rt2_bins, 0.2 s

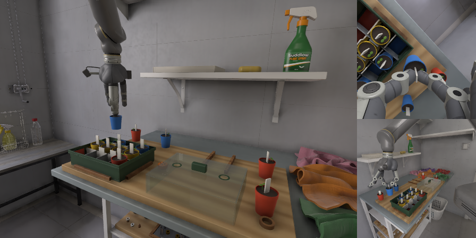R 397 472 187, 3 14 -99, 18 97 14, 0, tips 0 -12 175, 30 105 172, 0 9 177, -30 100 174. Base. Camera 326 -269 294, 42 89 -19, 91 -42 3

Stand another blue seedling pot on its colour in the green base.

0 117 116 127 126 129 65 255 128 128 128 128 127 128 128 128 128 128 124 129 128 128 128
